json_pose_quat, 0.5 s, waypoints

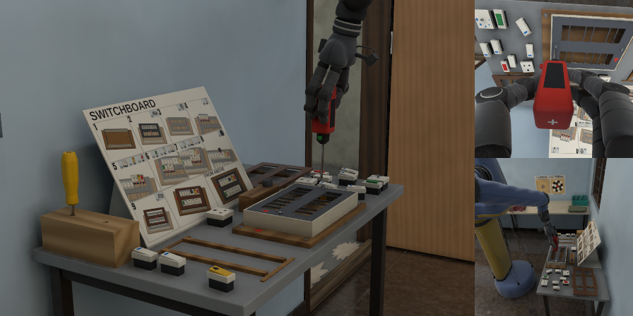R 638 -373 228, 26 -2 -97, 8 100 0, 35, tips 0 -29 176, 15 29 179, -15 29 178. Camera 137 995 467, 46 -86 -23, -88 -47 -2
{"arm": {"position": [0.638, -0.373, 0.228], "rotation": [0.130, 0.042, 0.991, -0.004], "gripper": 0.035, "thumb": [0.000, -0.029, 0.176], "index": [0.015, 0.029, 0.179], "middle": [-0.015, 0.029, 0.178]}}

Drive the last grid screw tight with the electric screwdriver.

{"arm": {"position": [0.636, -0.371, 0.220], "rotation": [0.127, 0.042, 0.991, -0.007], "gripper": 0.021, "thumb": [0.000, 0.001, 0.163], "index": [0.015, 0.005, 0.170], "middle": [-0.015, 0.005, 0.170]}}
